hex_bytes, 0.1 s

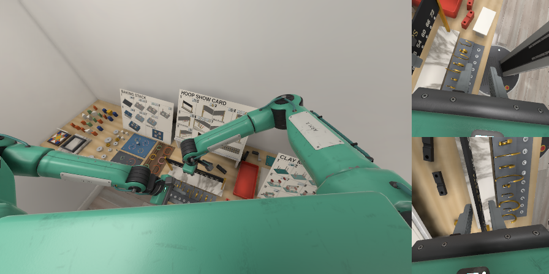R -60 681 272, 1 100 0, -35 0 -94, 30. L -107 638 128, 61 78 -15, -24 1 -97, 30. Base. Camera 840, 0 82 58, 100 0 0

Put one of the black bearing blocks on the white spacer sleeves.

800800800800800800A32800800800800800800BA7800800800
